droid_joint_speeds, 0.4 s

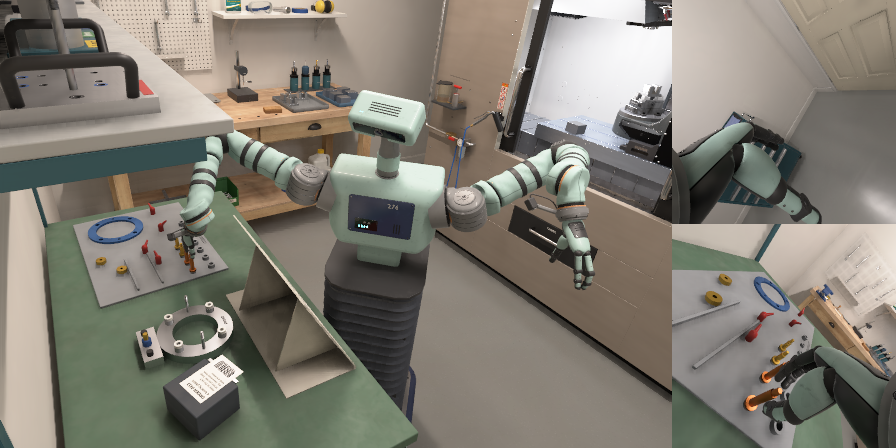R joints 89 124 -106 125 -142 120 -65, 222 -553 85, 0 0 -100, -73 -69 0, 26, tips 13 20 105, 20 59 105, 6 59 106. L joints 77 140 -51 129 126 -79 67, 329 448 304, 0 0 -100, -91 -42 0, 81, tips 13 10 103, 18 -89 104, 3 -90 105. Torso joints 230. Base. Camera 1263 118 882, -85 -18 -50, -23 97 5

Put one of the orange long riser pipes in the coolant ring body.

[-0.06, -0.14, -0.18, -0.05, 0.07, -0.27, 0.30, 0.73, -0.002, -0.001, 0.000, 0.000, 0.000, 0.000, 0.000, 0.000, 0.000, 0.00, 0.00, 0.00, 0.00, 0.00, 0.00, 0.00, 0.00, 0.000, 0.000, 0.000, 0.000, 0.000, 0.000, 0.000, 0.000, 0.000, 0.000, 0.000, 0.000, 0.000]
